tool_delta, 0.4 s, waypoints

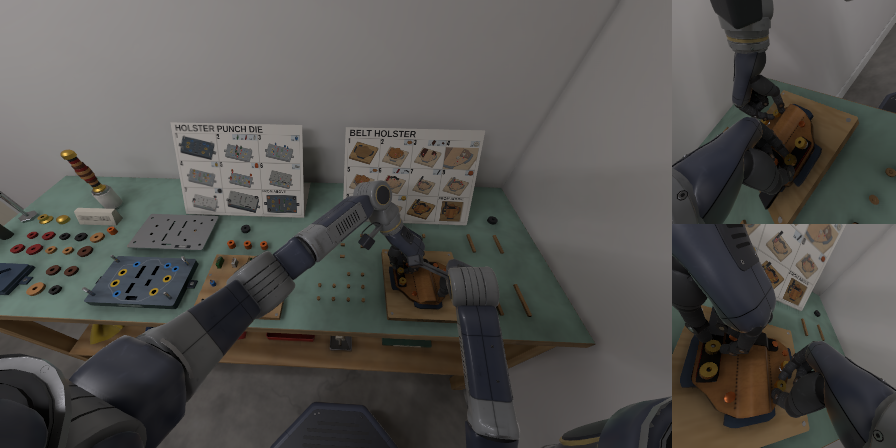R 276 594 306, 0 100 -1, 54 1 84, 5, tips 17 33 124, 17 62 124, 6 44 70, -10 40 62, -21 40 56. L 176 590 366, -1 100 0, -90 -1 43, 4, tips 14 -34 123, 16 -62 124, 6 -44 70, -10 -40 62, -21 -39 56. Base. Head 3 48. Camera 640, 0 75 67, 100 0 0

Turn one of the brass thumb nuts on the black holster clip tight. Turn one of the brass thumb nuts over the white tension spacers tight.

R501499499499500413501t498502500i498500500m500500503r500500504l500499504 L502502500500501416501t502499500i500499500m500500504r500500504l500500503 B500500500 E501500
